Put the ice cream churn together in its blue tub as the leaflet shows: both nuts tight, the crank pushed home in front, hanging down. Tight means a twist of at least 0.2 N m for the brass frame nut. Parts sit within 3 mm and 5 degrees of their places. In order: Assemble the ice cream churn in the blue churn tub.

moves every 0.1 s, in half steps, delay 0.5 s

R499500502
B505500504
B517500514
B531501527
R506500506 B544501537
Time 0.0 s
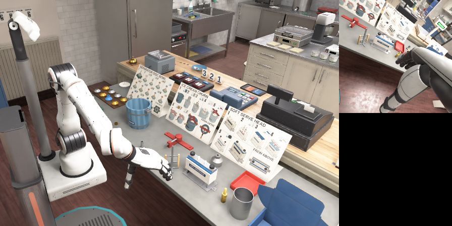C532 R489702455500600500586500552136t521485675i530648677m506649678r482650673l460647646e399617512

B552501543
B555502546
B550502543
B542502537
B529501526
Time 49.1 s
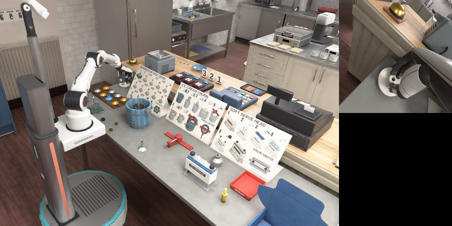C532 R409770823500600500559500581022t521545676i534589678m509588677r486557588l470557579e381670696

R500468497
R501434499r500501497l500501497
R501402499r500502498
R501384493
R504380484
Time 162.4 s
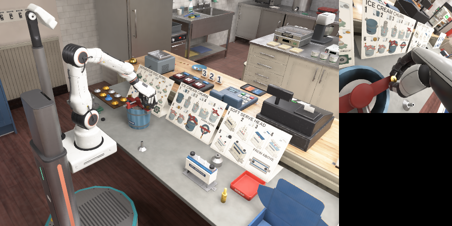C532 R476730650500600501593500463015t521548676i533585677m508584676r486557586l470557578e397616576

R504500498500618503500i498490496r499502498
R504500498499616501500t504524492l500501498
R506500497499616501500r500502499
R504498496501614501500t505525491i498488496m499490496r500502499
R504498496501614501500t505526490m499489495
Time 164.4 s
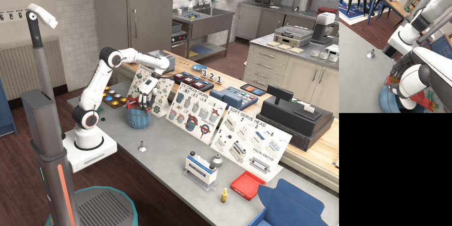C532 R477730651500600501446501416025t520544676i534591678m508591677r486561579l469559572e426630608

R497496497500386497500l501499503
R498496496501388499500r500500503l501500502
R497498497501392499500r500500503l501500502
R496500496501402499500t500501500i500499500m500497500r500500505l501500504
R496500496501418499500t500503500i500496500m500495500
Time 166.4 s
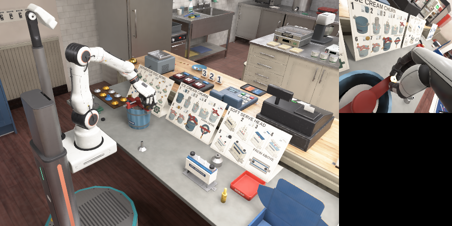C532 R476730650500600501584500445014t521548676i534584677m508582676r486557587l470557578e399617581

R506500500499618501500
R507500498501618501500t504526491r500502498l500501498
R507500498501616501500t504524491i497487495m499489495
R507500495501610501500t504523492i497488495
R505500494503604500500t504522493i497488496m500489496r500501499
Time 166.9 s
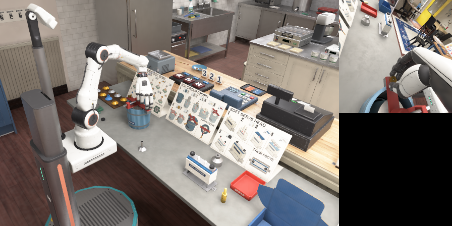C532 R476730651501600500501500400014t520548675i534584677m508583677r486559582l469559574e417626605

R504498496503588500500t504523493i497487496
R504498496504566501500t503518494i498490497m500491497
R503498494504536501500t501506498i499496499m499497499
R501498496503504500500t499499500i500500499m499500500
R501496496501474499500t500499500i500501500m500501500
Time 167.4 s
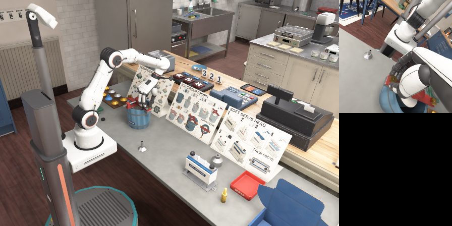C532 R476730651501600498413500452014t521548675i534585677m508583677r486560580l469560572e432632606

R501496499501446499500t500498499i500502499m500502499
R501496499501418499500t500498500i500502500m500502499
R499498499500400500500t500496500i500503500m500503499
R497498500500390500500t500498500
R497498500499386499500i500501500
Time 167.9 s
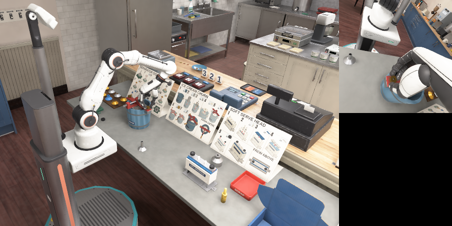C532 R477730651500600500406500466019t520547676i534587678m507585678r486561579l469560572e433631603

R499498499497386497500
R499498499499384499500m500501500r500499502l500499501
R497496500499384499500t500499500m500502500l500499502
R496496499499384499500t501498501i500501500m501502500r500498506l501498505
R496498496499386499500t501498501l501499504
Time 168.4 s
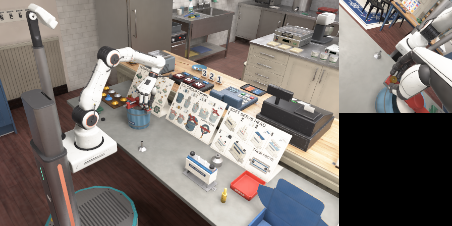C532 R477730651500600501465501406025t520544675i534590678m507589677r486561579l469560572e423629607

R498498496501388499500t501498501m501501501r500498510l501498507
R497498497501394499500r500499507l500499505
R496498496501402499500t500501501i499499501m500499501r500499507l501498507
R497498497501420499500t500504500i499496500m500495500l501499504
R498498496504442498500t500505500i500495500m500495500
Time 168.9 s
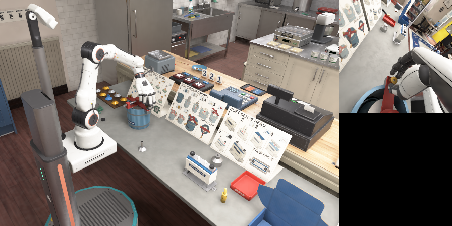C532 R476730651499600499576500436028t521542676i534591678m508591677r486558586l469557577e405619591

R500500497504468498500t500505500i500495500m500495500
Rt500499500i500499500m500499500
Rt500507498i499498499m500497498r500500498l500500499
Rt501518494i499494497m500493496r500500496l500501497
R500498500500504500500t503528490i498488496m500488495r500500496l501501496
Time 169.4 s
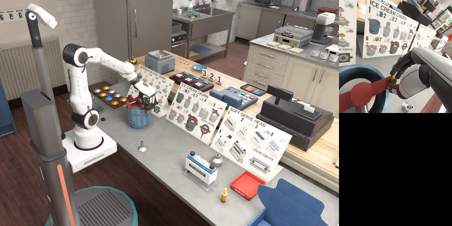C532 R476730650499600499600501503022t521544677i534588678m509587678r486557594l470555584e393616570

R500498500500524500500t503530489i498488496m499488495r500500496l501501496
R503498500500550500500i498487496m499487495r500500496l501501496
R503498500500576500500r500500496
R503498500500594500500r500501496l500501497
R503498503500606500500t503530489r499501496l500501497
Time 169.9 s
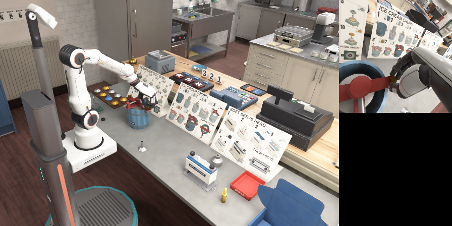C532 R476730650500600500600500504016t521547676i533584677m509584677r486557590l470556581e392617569

R503498503499612501500
R504498501499616501500t504529490i498489496m500489495r499501496l500501497
R504498501499614501500t504527491l500501497
R504500501500616503500t504526491i498490496m500489495r500502497
R506500500500616503500t504524492
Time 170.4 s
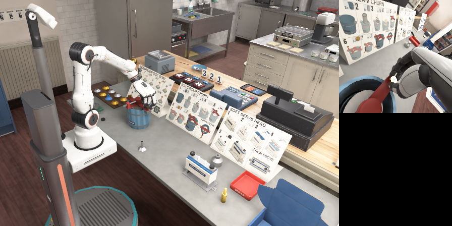C532 R476730650501600501570500429015t521547676i534584677m508583677r486558584l470558576e402618586

R506500500500618503500t504523492m499489495r500502499
R504500498501616501500i498490497r499502499
R506498497503612500500
R504498496503604500500t504525491i497487495m500487494
R504498496504588501500t504526491i497486495m500486494
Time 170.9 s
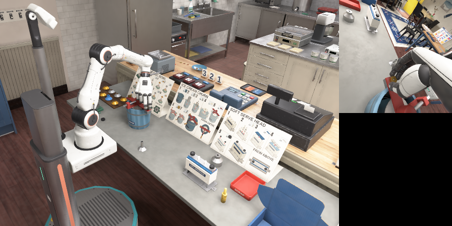C532 R476730651501600499468500405015t521548676i534584677m509585677r486559580l469559572e421628607

R503498497504564501500t503520494i498489497m500490496
R503498497503534500500t501507498i500496499m500497499
R503496497503506500500t499500500i500501500m500501500
R501496499503474500500t500499500i500501500m500501500
R500494500503446500500t500498500i500502500m500501500
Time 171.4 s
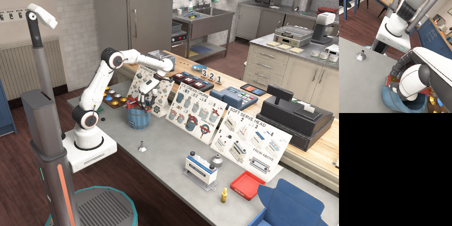C532 R476730651500600499406500466015t521549676i533585677m508585677r485561579l469559572e432631604

R500496500501418499500t500497500i500501500m500501500
R500498500500398500500t500496499i500503499m499503499
R497498500499390499500t500497500
R497498500499388499500i500502500
R496498499497382500500r501500500l499500500
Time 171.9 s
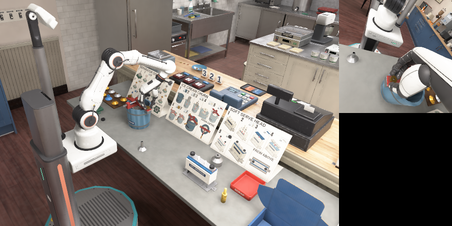C532 R477730651500600500408500461020t521547676i534588678m508588678r485561579l469559572e432631604

R497498500496382499500t500499500m501501500r501499502l499499502
R497496500499386499500r501497509l501497508
R496496499499384499500t500498501i500501500m501501501r500498506l501498505
R496496496500386497500r499499504l502498508
R497498497501388499500r499500503l501499506
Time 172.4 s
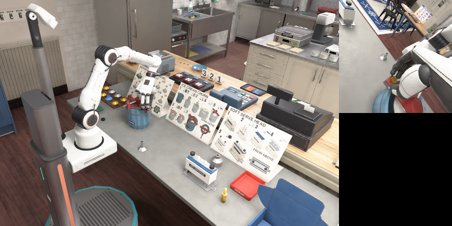C532 R477730651499600501488501401027t521543676i534591678m507591677r486561579l468559572e420627606

R498498496501392499500t501500500
R497498494501400499500t501504500i500498500m500497500r500499506
R496498496503420500500t501506500i500496500m500495500
R497500497503442500500t500505500i500496500m500495500
R499500499503470497500t500499500i500496500m500495500
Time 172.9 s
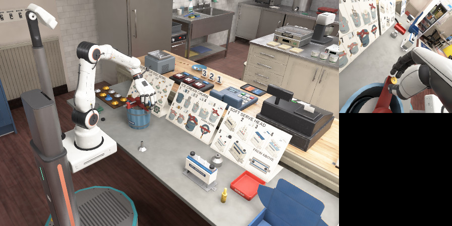C532 R476730651499600500583500444030t521541677i534592678m509592678r486558588l469555582e402618586

Rt500499500i500496500m500496500
R501498499t500502499i500501500m500500499
R501498499500500500500t501513497i499497499m500495498r500501498l501500499
Rt502520494i498494497m500492496r500500496l501501496
Rt501515496i499495499m500494498r500500496
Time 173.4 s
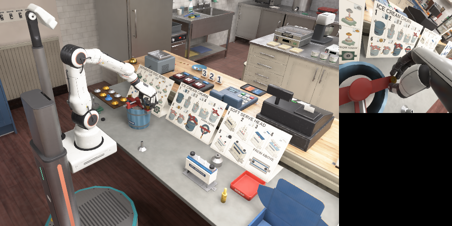C532 R476730650500600500600500507022t521544677i534587678m509586678r486557593l469555584e392616569

R503498500500504500500t501519494i499494498m500493497r500500496l501501496
R503498500501524501500t502522493i499492498m499491496r500500496l501501497
R501498501501550501500t502525492i499491497m499490496r500501496l501501497
R501498501500576500500t503528490i498490496m499489495r500501496l500501497
R503498503499594499500t503530489i498488496m500488495r500501496l500501497
R506498503497604500500t503529489m500489495r500501496l500501497
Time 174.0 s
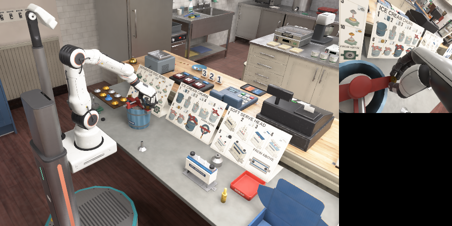C532 R476730650500600500600500506017t521546676i533585677m509584677r486557589l470556580e392616569

R506498503499612501500i498489496r500501497l500501497
R506500503499616501500t504528490r499501497l500501497
R506498500499614501500t504526490i498490496m500490495r499502498
R506498500499616501500t504525491i498491497
R506500500499616501500r500502499
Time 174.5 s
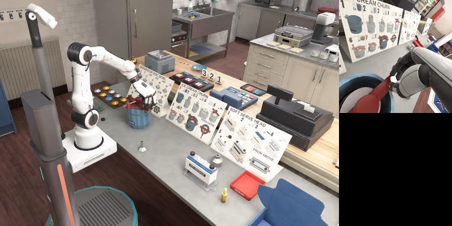C532 R476730650501600501584500446015t521548676i534584677m508583677r486558583l469558575e403618587

R507500498501618501500
R506498497501614501500t505525491i498489496
R504498496501610501500
R504498496503606500500
R504498496503588500500t504527490i497487495m499487494
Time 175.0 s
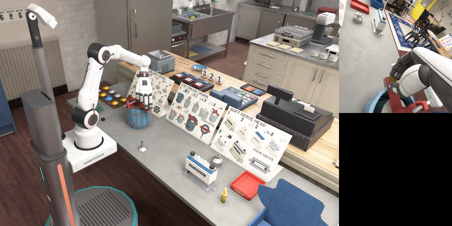C532 R476730651501600500489500401015t520548676i534585677m509584677r486560580l469559572e421628608

R503498494504566501500t503521493i498490497m500490496
R503496494504534501500t501507498i499497499m500497499
R501496496503504500500t500499500i500501500m500501500
R500496497503472500500t500499500i500501500m500501500
R500494497503446500500t500498500i500501500m500501500
